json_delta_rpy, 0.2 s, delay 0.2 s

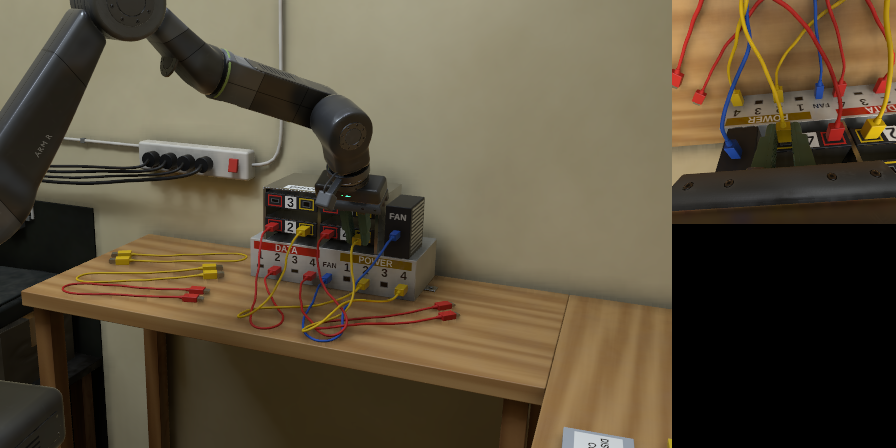R 546 -469 116, 43 -6 -90, 15 99 1, 16. Camera -706 -683 494, 94 19 -27, 21 -98 2

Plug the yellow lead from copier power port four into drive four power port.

{"arm": {"position": {"x": 7.2, "y": -1.0, "z": -1.1}, "rotation": {"roll": -0.5, "pitch": -1.1, "yaw": 0.1}, "grip": 0.00}}
